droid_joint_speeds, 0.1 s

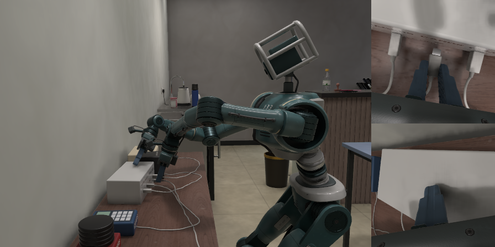R joints 63 13 -41 65 65 -72 19, 651 -24 911, 35 59 -73, 32 -80 -50, 0. L joints 102 10 -117 83 -94 60 -109, 550 10 851, 34 -3 -94, -8 -100 0, 16. Torso joints 319. Base. Camera 404 1290 1269, 3 -99 -15, -100 -2 -2

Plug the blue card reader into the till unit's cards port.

[0.00, 0.00, 0.00, 0.00, 0.00, 0.00, 0.00, 1.00, -0.05, -0.05, 0.01, -0.15, 0.03, -0.01, -0.10, 1.00, 0.000, 0.000, 0.000, 0.00]
